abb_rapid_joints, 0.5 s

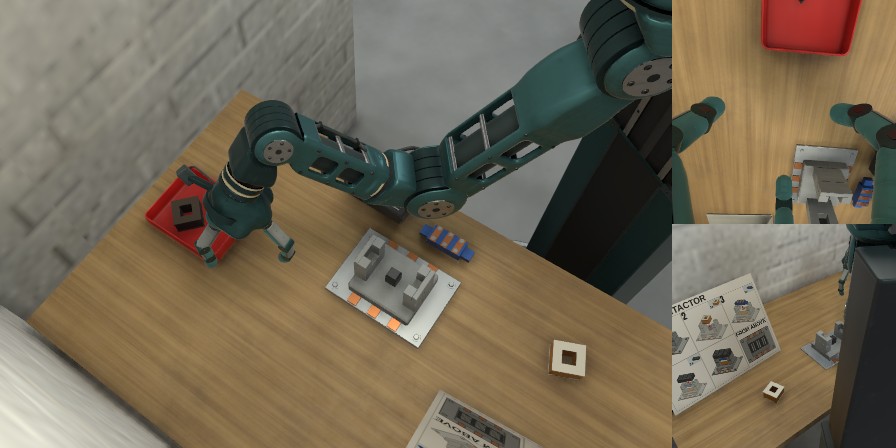R joints 20 30 104 17 -96 161, 541 -133 146, 1 0 -100, -99 -12 -1, 107, tips 0 -70 152, 50 29 152, -50 29 152. Torso joints 745. Base. Camera 549 334 1047, -14 -43 -89, -92 39 -5
MoveAbsJ [19.9,29.8,104.0,16.9,-96.1,160.7], vmax, fine, tool0;
g_MoveTo 106.7;
Set_thumb [0.0,-70.1,152.4];
Set_index [49.7,28.7,152.2];
Set_middle [-49.7,28.7,152.3];
Set_torso [744.9];
Set_base [0.0,0.0,0.0];

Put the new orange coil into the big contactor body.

MoveAbsJ [20.1,29.6,105.0,17.2,-96.8,160.9], vmax, fine, tool0;
g_MoveTo 101.8;
Set_thumb [0.0,-61.3,152.4];
Set_index [50.2,28.6,152.2];
Set_middle [-50.1,28.8,152.3];
Set_base [-9.9,-0.2,1.9];
